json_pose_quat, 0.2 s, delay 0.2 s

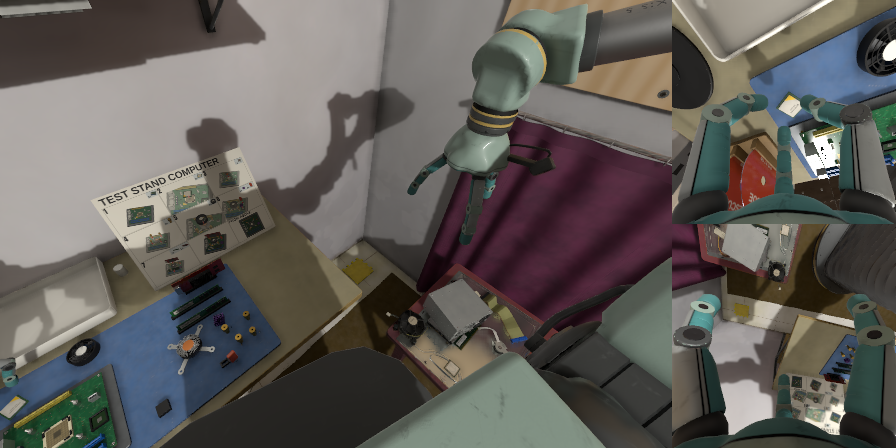R 340 -395 1145, 0 0 -100, 0 100 0, 142, tips 0 -82 147, 71 41 147, -71 41 147. L 511 527 860, 0 0 -100, 35 -94 0, 43, tips 0 30 146, 26 -15 147, -26 -15 147. Base. Camera 98 -35 1471, 63 -30 -71, -43 -90 0
{"right": {"position": [0.340, -0.395, 1.145], "rotation": [0.001, 0.000, -1.000, -0.001], "gripper": 0.142, "thumb": [0.000, -0.082, 0.147], "index": [0.071, 0.041, 0.147], "middle": [-0.071, 0.041, 0.147]}, "left": {"position": [0.511, 0.527, 0.860], "rotation": [0.001, -0.984, -0.177, -0.001], "gripper": 0.043, "thumb": [0.000, 0.030, 0.146], "index": [0.026, -0.015, 0.147], "middle": [-0.026, -0.015, 0.147]}, "base": [0.000, 0.000, 0.000]}

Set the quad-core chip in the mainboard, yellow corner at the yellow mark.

{"right": {"position": [0.340, -0.395, 1.146]}, "left": {"position": [0.499, 0.523, 0.861], "rotation": [0.001, -0.969, 0.247, 0.000]}}
